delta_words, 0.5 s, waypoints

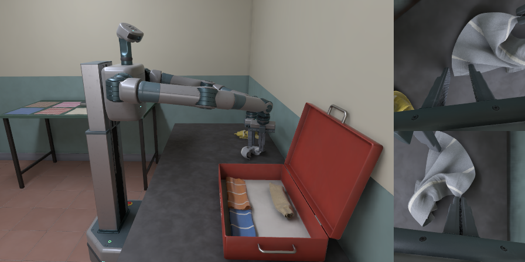R 358 574 1411, 5 98 17, 96 0 -26, 2. L 332 599 1559, 4 100 -3, -45 -1 -89, 41. Base. Camera 625, 0 31 95, 100 1 0

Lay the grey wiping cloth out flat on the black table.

R up 1 open 3 L down 15 near 1 tipaway 0 close 6
